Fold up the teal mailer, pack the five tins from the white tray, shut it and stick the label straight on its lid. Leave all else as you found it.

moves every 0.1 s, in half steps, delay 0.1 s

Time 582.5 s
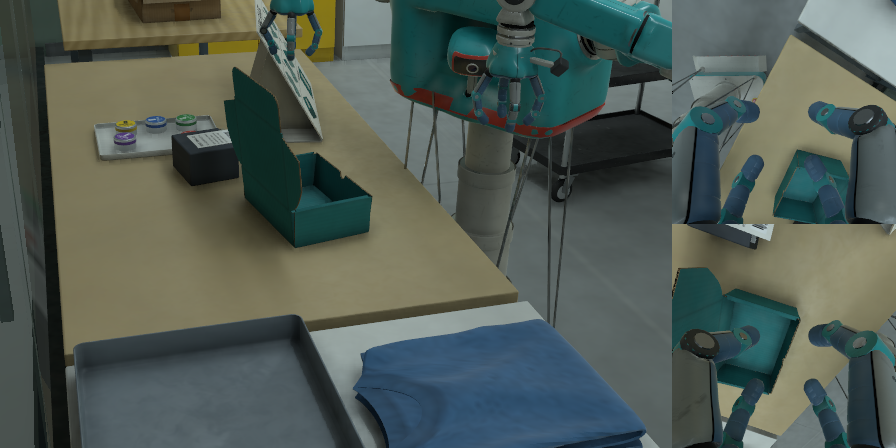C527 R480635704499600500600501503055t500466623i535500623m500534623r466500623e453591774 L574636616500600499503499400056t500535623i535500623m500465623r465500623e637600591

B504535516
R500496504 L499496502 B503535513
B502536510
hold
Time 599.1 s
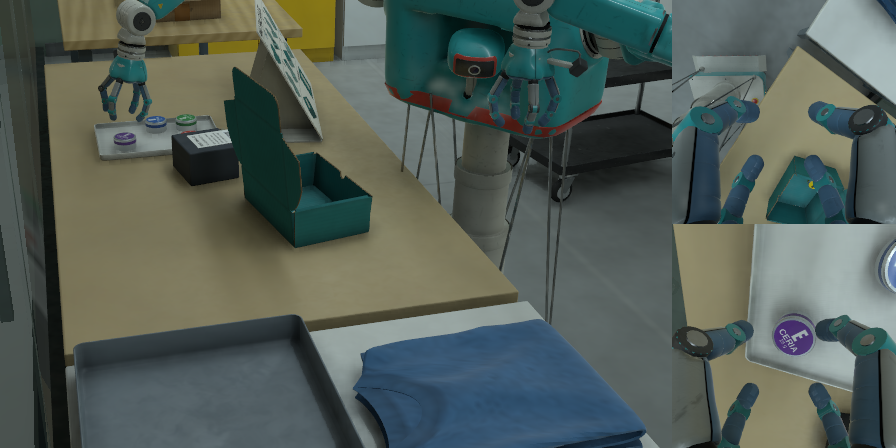C527 R384686750482598490594514469068t500460623i541500623m500540623r459500623e451599785 L579636615500600499509499400056t500535623i535500623m500465623r465500623e645600595

R501498503
hold
R500500500
R501522498
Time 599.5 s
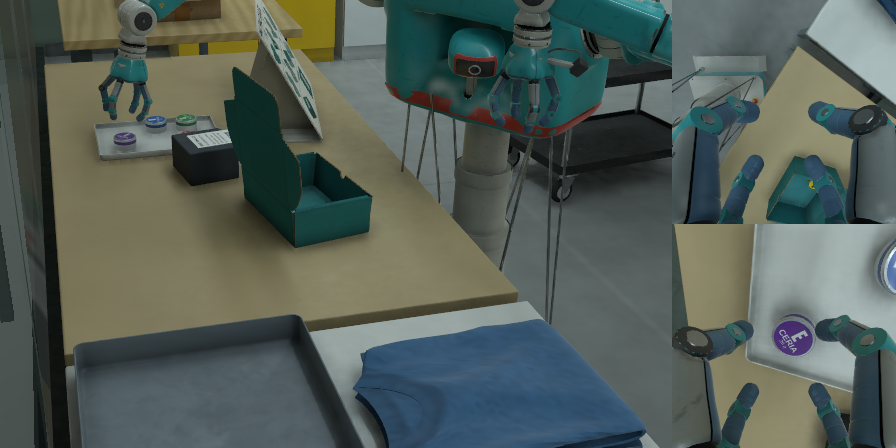C527 R384686751482598490594515469068t500460623i541500623m500540623r459500623e451599785 L579636615500600499509499400056t500535623i535500623m500465623r465500623e645600595

R501546498
R499552497
R500544500
R502536501
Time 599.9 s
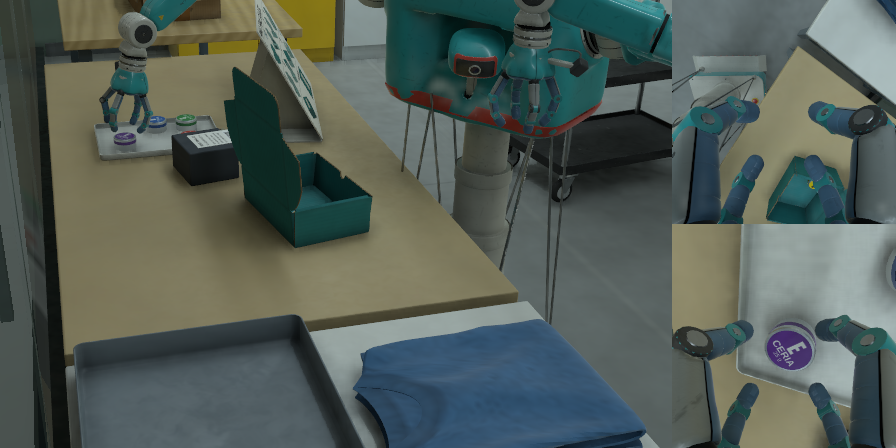C527 R384695750482598490594514469068t500460623i541500623m500540623r459500623e449603783 L579636615500600499509499400056t500535623i535500623m500465623r465500623e645600595

R502532501
R499520502
hold
hold
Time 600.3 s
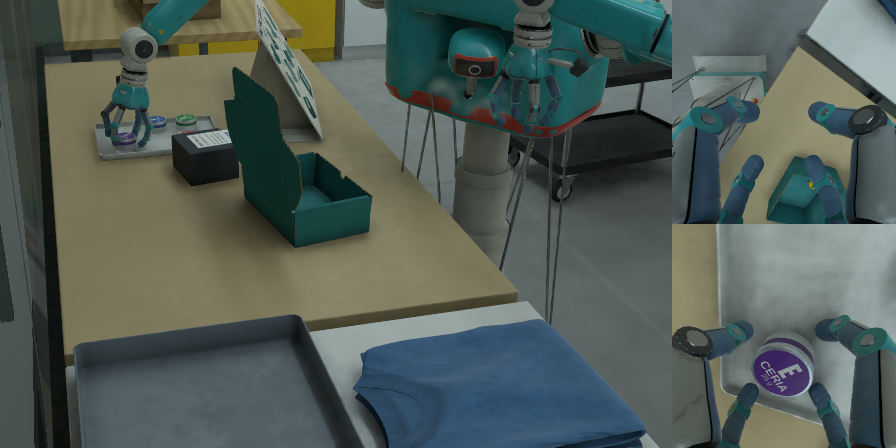C527 R384702750482598490594514469068t500460623i541500623m500540623r459500623e448608780 L579636615500600499509499400056t500535623i535500623m500465623r465500623e645600595

hold
hold
Rt500504500i496500500m500496500r504500500
Rt500512500i488500500m500488500r512500500
Ri488500500m500488500r512500500
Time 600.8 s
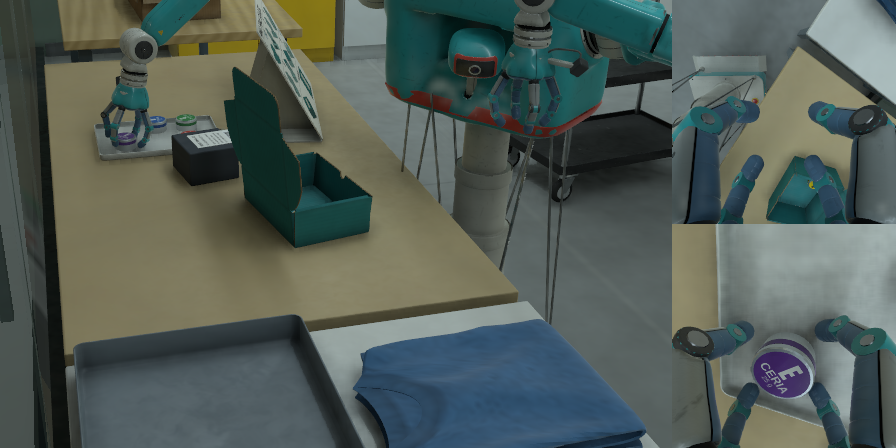C527 R384702750482598490594515469064t500462623i540500623m500539623r461500623e448608780 L579636615500600499509499400056t500535623i535500623m500465623r465500623e645600595

Rt500512500i488500500m500488500r513500500
Rt500512500i488500500m500488500r513500500
Rt500501500i495500500m500498499r502500499
Rt500505497i492500497m500490496r510500496
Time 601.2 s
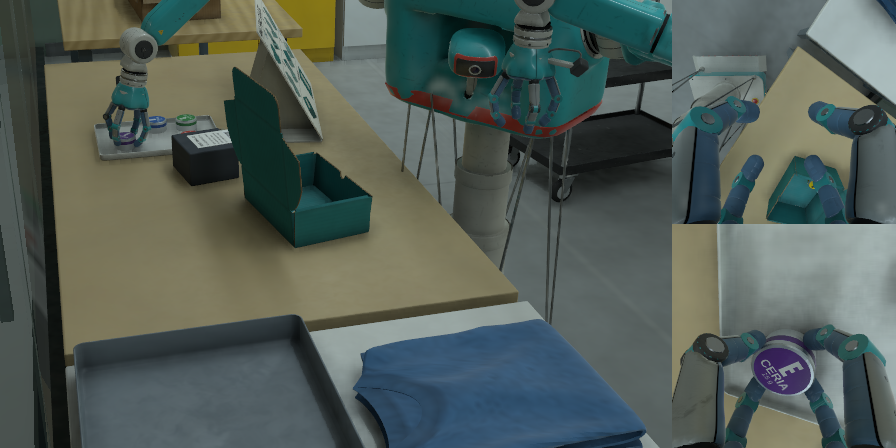C527 R384702750482598490594515469046t500471625i529500624m500531625r470500625e448608780 L579636615500600499509499400056t500535623i535500623m500465623r465500623e645600595

Rt500511494i484500493m500482492r518500492
Rt500515494i480500491m500478491r523500491
Rr521500491
hold
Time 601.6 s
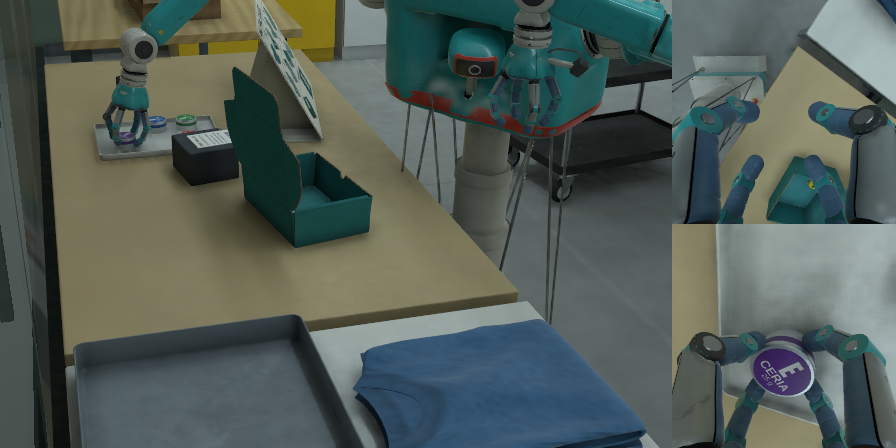C527 R384702750482598490594515469045t500472623i529500623m500529623r471500623e448608780 L579636615500600499509499400056t500535623i535500623m500465623r465500623e645600595

hold
R504450500
R512404496
R532388489
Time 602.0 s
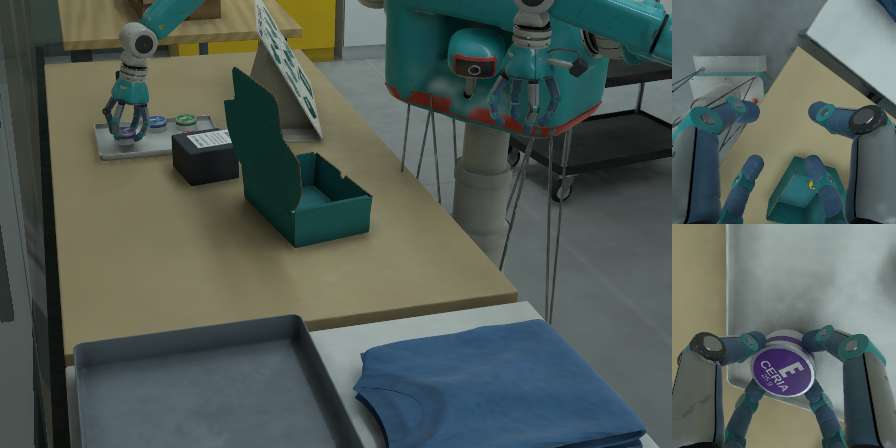C527 R384695750481598490594515469045t500472623i529500623m500529623r471500623e449606782 L579636615500600499509499400056t500535623i535500623m500465623r465500623e645600595

R556404484
R577430475501500498500
R591454468502500496500
R601474464502500494500
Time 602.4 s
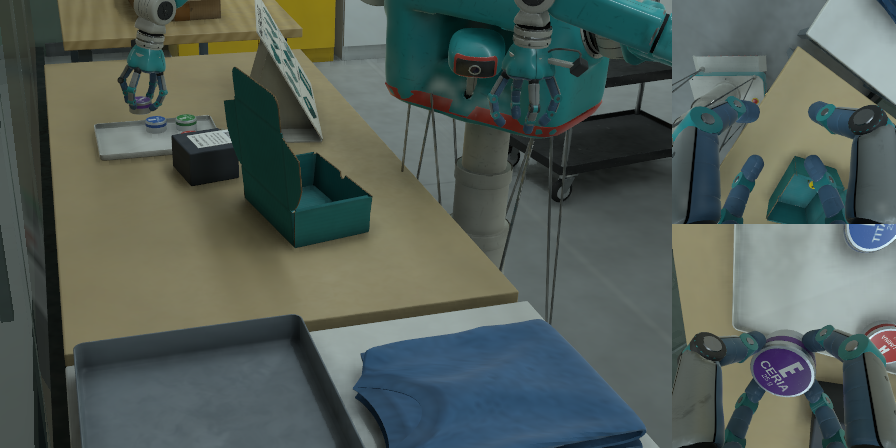C527 R397678746482598491594515469045t500472623i529500623m500529623r471500623e455593793 L579636615500600499509499400056t500535623i535500623m500465623r465500623e645600595

R606484463502500494500
R608490462502500494500
R609490460503500493500
R611490461503500493500
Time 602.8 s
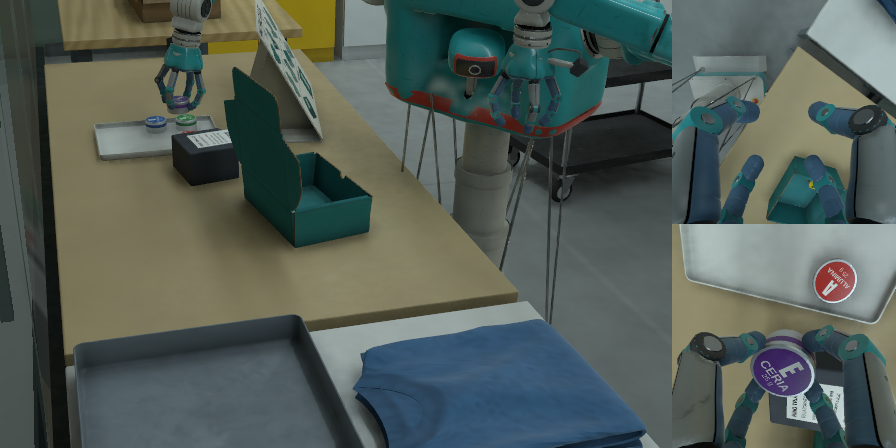C527 R420675738485599493594512470045t500472623i529500623m500529623r471500623e459589799 L579636615500600499509499400056t500535623i535500623m500465623r465500623e645600595

R611490461501500492500
R607490460500500494500e493490484
R603492454502500494500
R590494437501500498500
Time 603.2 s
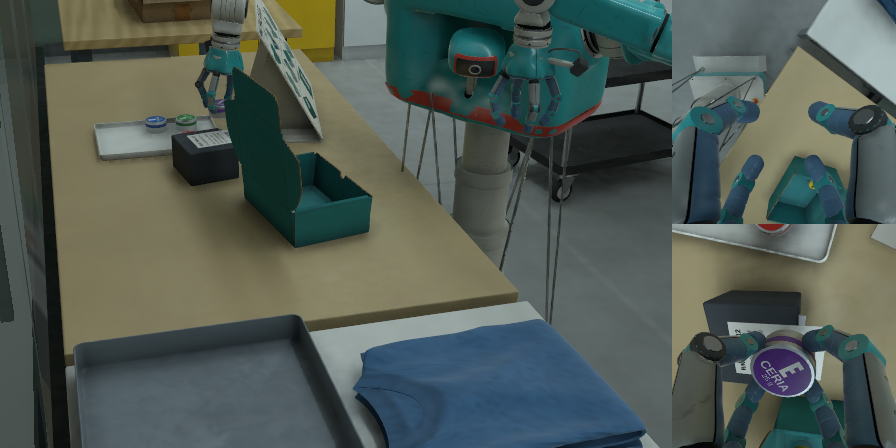C527 R443673729489599494595509470044t500472623i528500623m500529623r471500623e459588798 L579635615500600499509499400056t500535623i535500623m500465623r465500623e645600595

R576498421
R566498408499500502500
R562498402497500503500e467504385
R560498401497500503500e476502378
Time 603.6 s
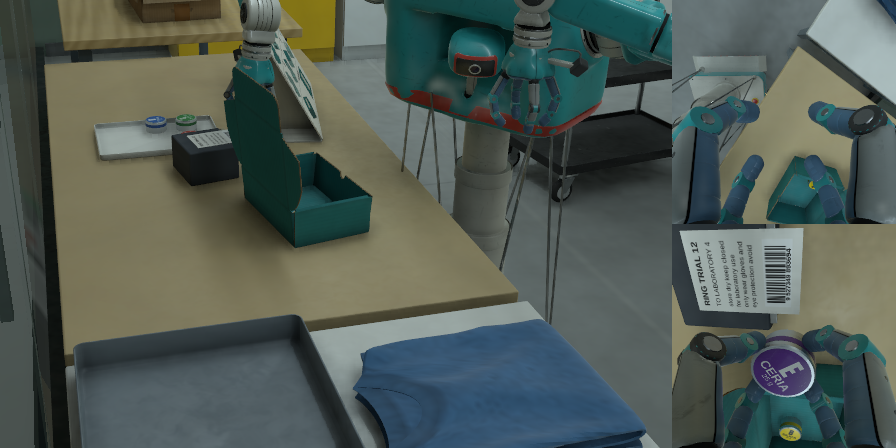C527 R459674712488599494595510470044t500472623i528500623m500529623r471500623e452588782 L579636615500600499509499400056t500535623i535500623m500465623r465500623e645600595

R560498401497500503500e485506377
R560498401497500503500e497508376
R560498401496500505500e506510379
R560496401e519508378
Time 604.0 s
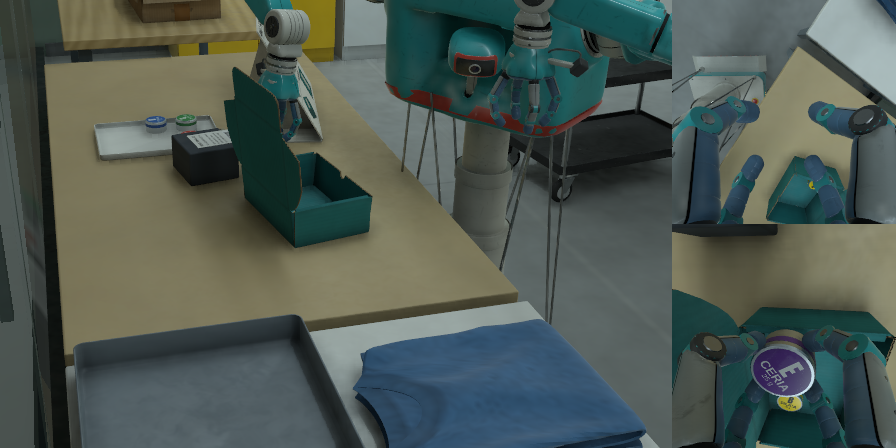C527 R472674690485599492594512469044t500472623i528500623m500529623r471500623e448589755 L579636615500600499509499400056t500535623i535500623m500465623r465500623e645600595

R556500404497500503500
R545518417498500504500
R530540437498500504500
R511570463
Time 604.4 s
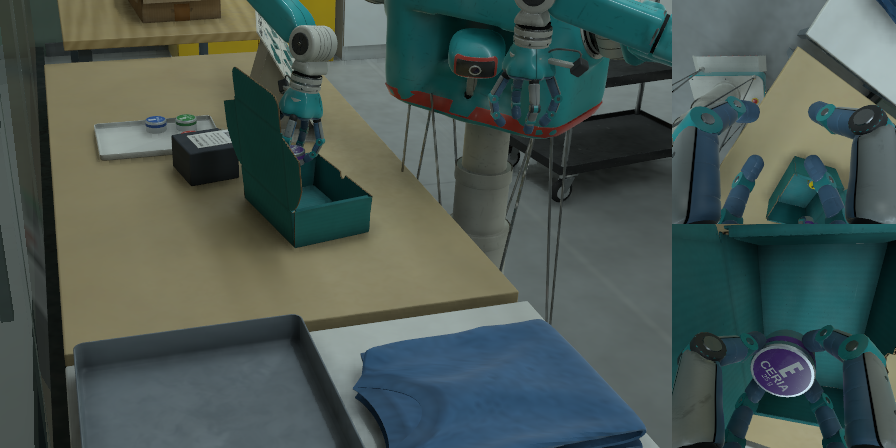C527 R482677671482598491594514469044t500472623i528500623m500529623r471500623e453592731 L579636615500600499509499400056t500535623i535500623m500465623r465500623e645600595

R493588484
R491582496e503550482
R496564498
R500548500
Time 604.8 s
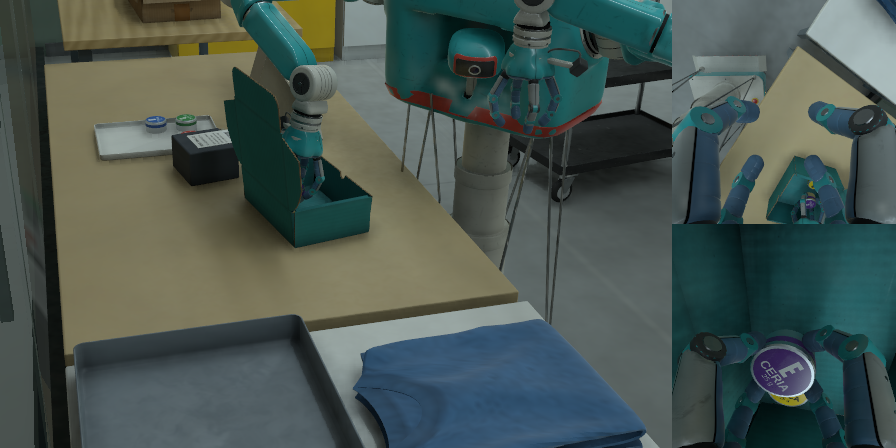C527 R482695667482598491594515469044t500472623i528500623m500529623r471500623e455604723 L579635615500600499509499400056t500535623i535500623m500465623r465500623e645600595

R501540503
R499522502
hold
hold
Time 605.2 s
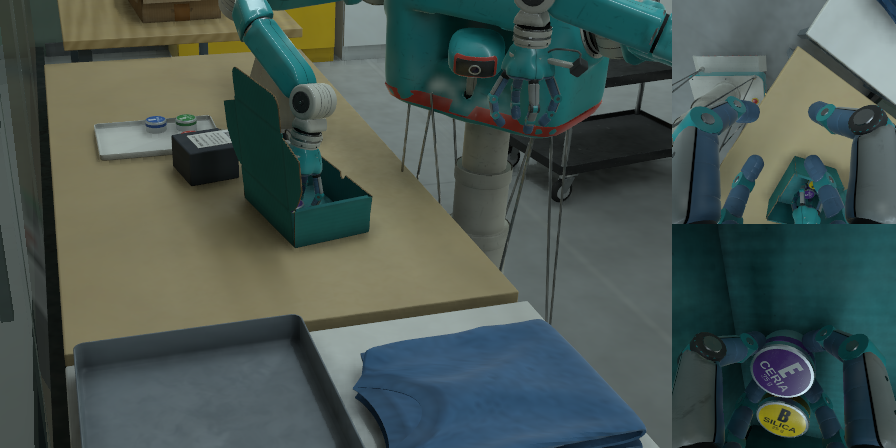C527 R482702667482598491594515469044t500472623i528500623m500529623r471500623e456610721 L579636615500600499509499400056t500535623i535500623m500465623r465500623e645600595

hold
Rt500511497i485500495m500484495r516500495
Rt500504499i495500499m500494499r506500499
Rt500499500i501500500m500501500r499500500
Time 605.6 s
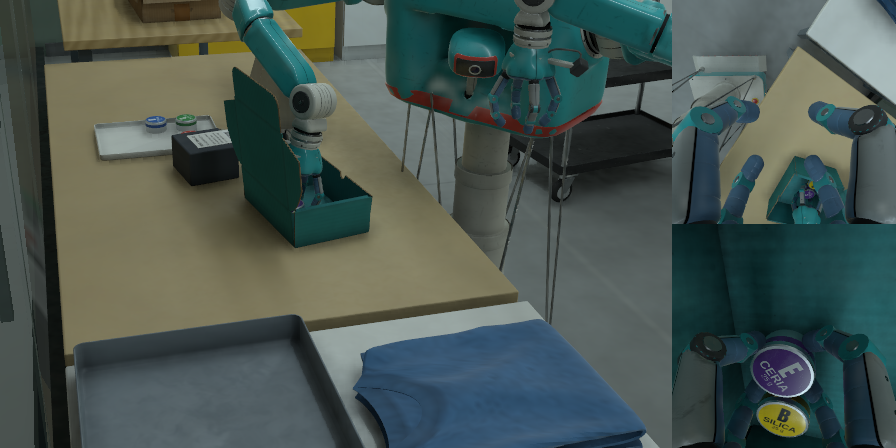C527 R482702667482598491594515469045t500471623i528500623m500529623r470500623e456610721 L579636615500600499509499400056t500535623i535500623m500465623r465500623e645600595

Rt500498500i502500500m500502500r498500500
Rt500497500i503500500m500503500r497500500
Rt500496500i504500500m500504500r496500500
Rt500490500i510500500m500510500r491500500
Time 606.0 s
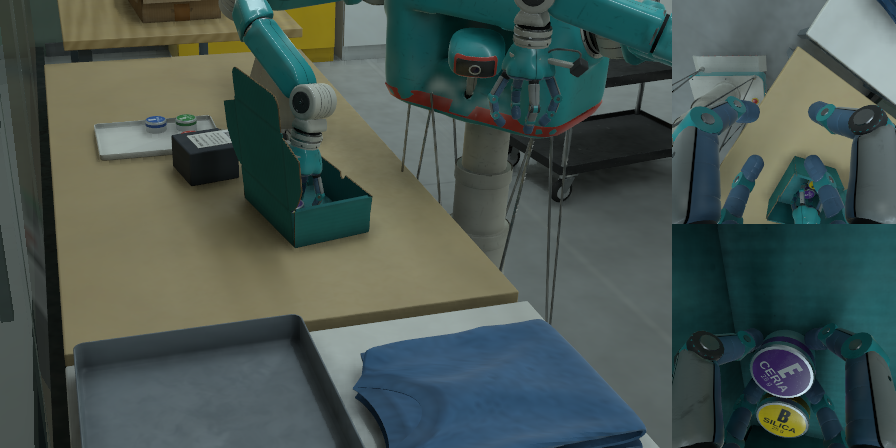C527 R482702667482598490594515469051t500468623i531500623m500532623r467500624e456610721 L579636615500600499509499400056t500535623i535500623m500465623r465500623e645600595

Rm500508500
hold
hold
R502488501
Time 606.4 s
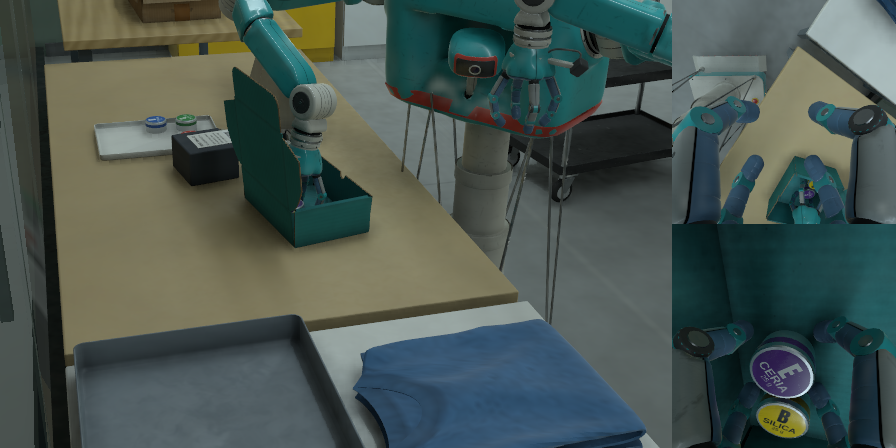C527 R482702667482598490594515469067t500459623i540500623m500540623r460500624e456610721 L579636615500600499509499400056t500535623i535500623m500465623r465500623e645600595

R506446502
R510402508
R509386515e494422526
R502396527
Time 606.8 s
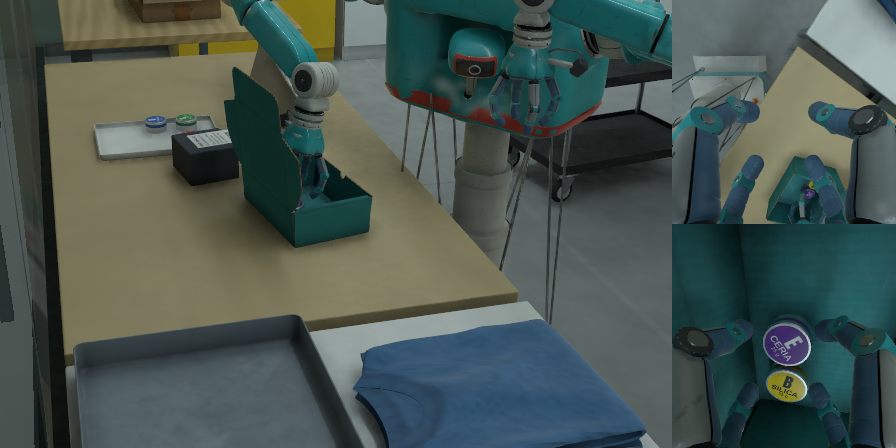C527 R483689668482598490594515469068t500459623i540500623m500540623r459500624e455604724 L579636615500600499509499400056t500535623i535500623m500465623r465500623e645600595

R481428553502500496500
R458462582502500494500
R445482598502500494500
R441488603504500495500e479484619
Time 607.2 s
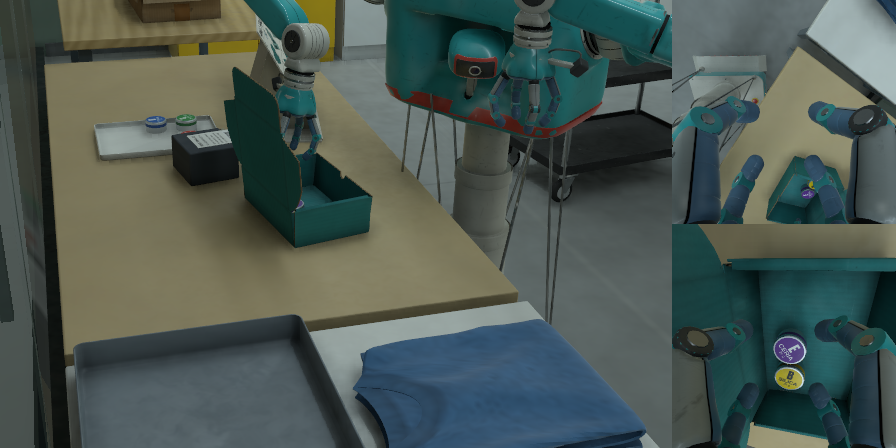C527 R477676681484598491594512469068t500459623i540500623m500541623r459500624e451592738 L579636615500600499509499400056t500535623i535500623m500465623r465500623e645601595

R440490605505500493500e491484624
R440490605505500493500e502484626
R440490605504500495500e513488626
R441488603502500494500e525490625
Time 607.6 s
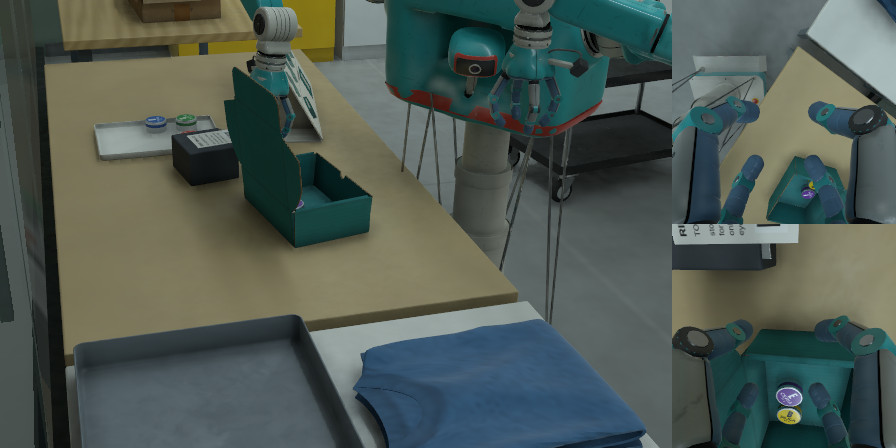C527 R464675703489599494595509470068t500459623i540500623m500541623r459500624e448589764 L579636615500600500509500400056t500535623i535500623m500465623r465500623e645600595

R440490605504500495500
R436492604504500495500
R430496597
R424500592
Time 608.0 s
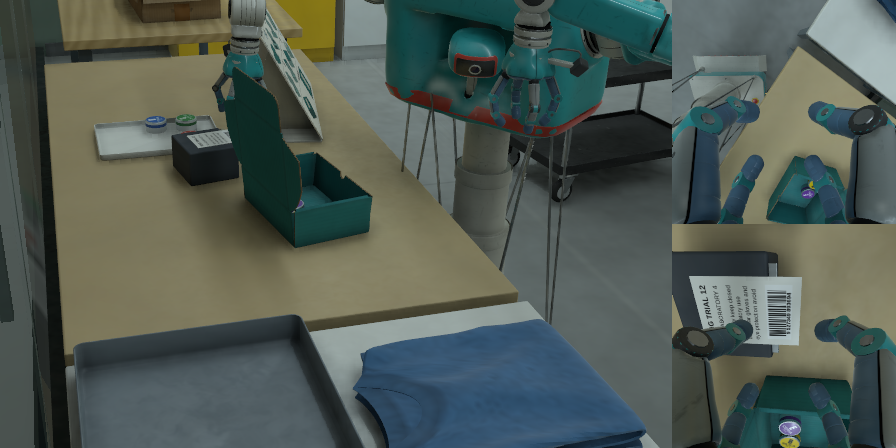C527 R451674725493600496595505470068t500459623i540500623m500541623r459500624e455588790 L579636615500600499509499400056t500535623i535500623m500465623r465500623e645600595

R419504588499500502500
R416506584498500504500
R414506584500500506500
R414506584
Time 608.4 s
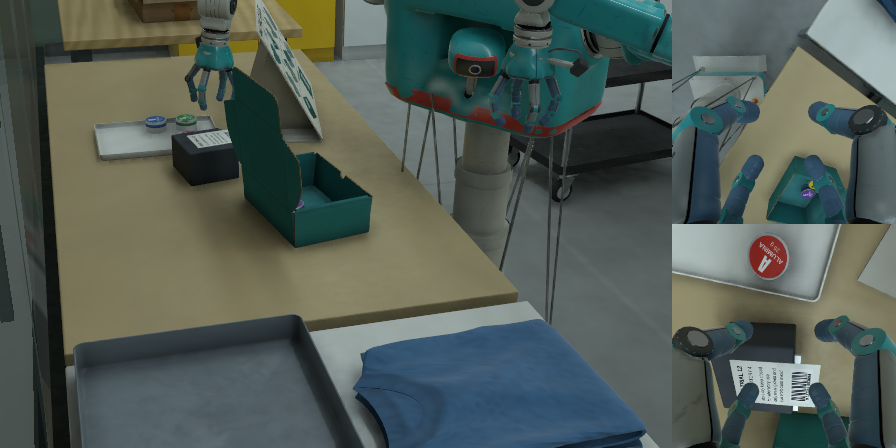C527 R433675743492600495595506469068t500459623i540500623m500541623r459500624e463588804 L579636615500600499509499400056t500535623i535500623m500465623r465500623e645600595

R415506586498500504500
R416508584498500506500
R416510584
R417516583498498504500
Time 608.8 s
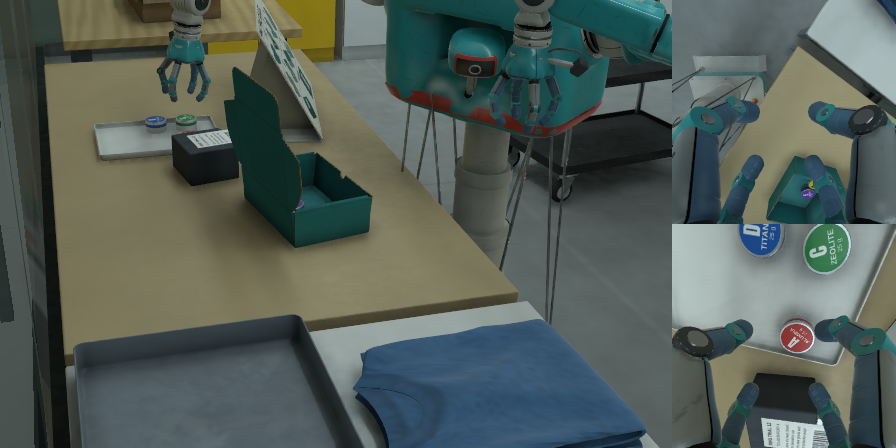C527 R414678761489599494595509469068t500459623i540500623m500541623r459500624e466588808 L579636615500600499509499400056t500535623i535500623m500465623r465500623e645600595

R421532576
R430546566501500503500
R457532541
R485510515
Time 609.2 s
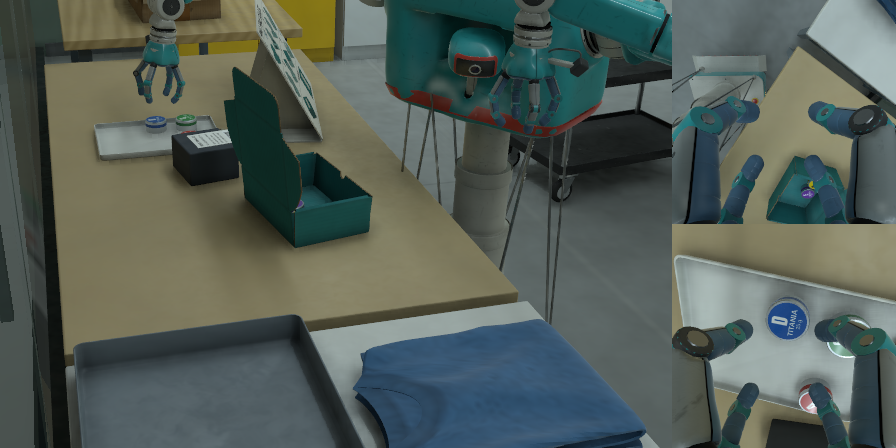C527 R398686777488599493595509469068t500459623i540500623m500541623r459500624e462591804 L579636615500600499509499400056t500535623i535500623m500465623r465500623e645600595

hold
hold
hold
hold
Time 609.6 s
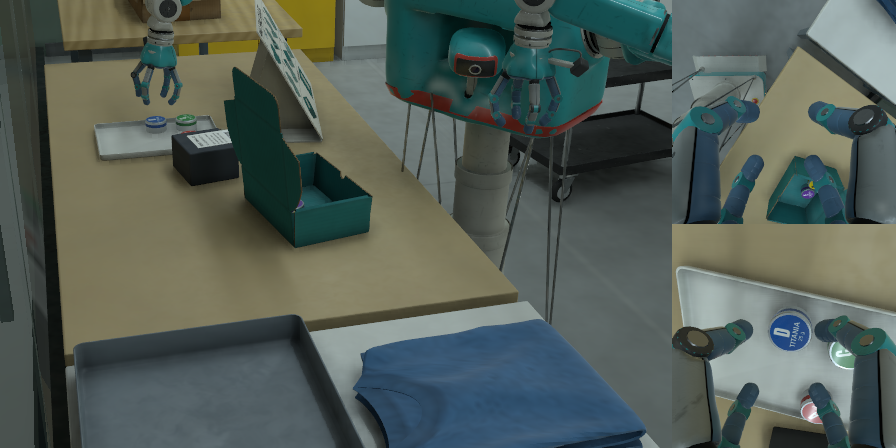C527 R398686777488599494595510470068t500459623i540500623m500541623r459500624e460592803 L579636615500600499509499400056t500535623i535500623m500465623r465500623e645600595

R499522502
R498548506
R496554505
R498544504
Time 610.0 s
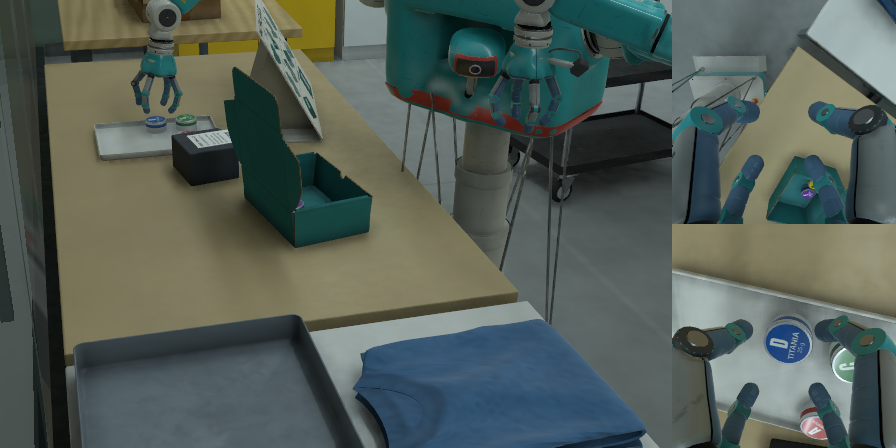C527 R397693778488599494595510470068t500459623i540500623m500541623r459500624e459594800 L579636615500600499509499400056t500535623i535500623m500465623r465500623e645600595

R501536503
R502534501
R500520500
hold
